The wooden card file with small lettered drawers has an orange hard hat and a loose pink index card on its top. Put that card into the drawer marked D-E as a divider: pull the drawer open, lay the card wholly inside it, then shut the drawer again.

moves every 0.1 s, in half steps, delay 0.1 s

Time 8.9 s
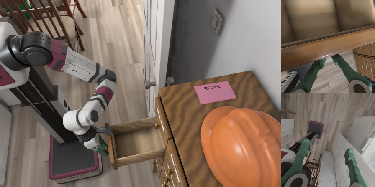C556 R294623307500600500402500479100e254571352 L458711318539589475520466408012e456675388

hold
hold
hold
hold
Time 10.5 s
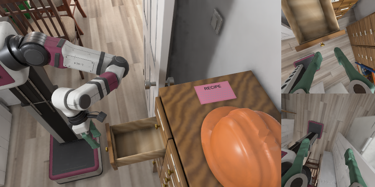C556 R293623307500600500402500479100e254571352 L454681320529592473511469406036e473646381

L580430504512496491500
L584434509514496490500
L588440514515494488500
L590444518515494488500
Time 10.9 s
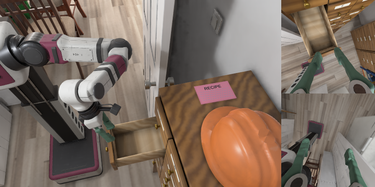C556 R293623307500600500402500479100e254571352 L471665321534592483512478403036e477627383

L591448521515496488500
L590452525515496488500
L591454528513496487500
L592456531513496487500
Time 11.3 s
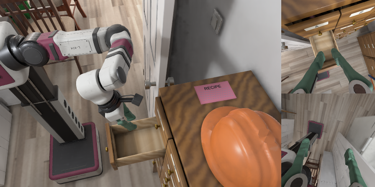C556 R293623307500600500402500479100e254571352 L488655325541591493513487402020e476616386

L592458533513496487500
L594462535511496486500
L596466536508496486500
L595470537508498486500
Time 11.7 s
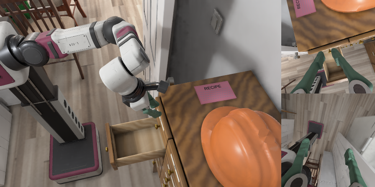C556 R293623307500600500402500479100e254571352 L510644332549587504516495401020e475610388

L595472540507498485500
L595476540507498485500
L594480542505498484500
L585484541505498484500
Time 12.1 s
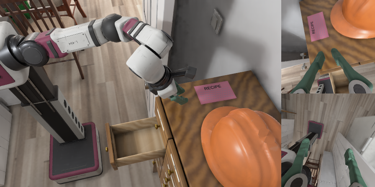C556 R293623307500600500402500479100e254571352 L531638341556582509517499402020e475609388

L573486538504500486500
L555492529504500490500
L535494519503500492500
L518498509501500494500
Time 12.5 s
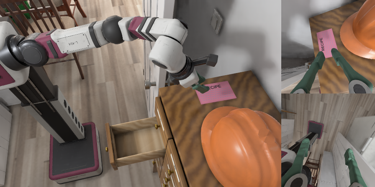C556 R293623307500600500402500479100e254571352 L547635349562577511518500402020e475609386

hold
L502500501
hold
hold
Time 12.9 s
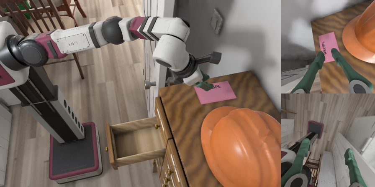C556 R293623307500600500402500479100e254571352 L549634350564576512518500402020e475609386

L507508500
L517516503
L529526506
L540534511
L545538511500498500500
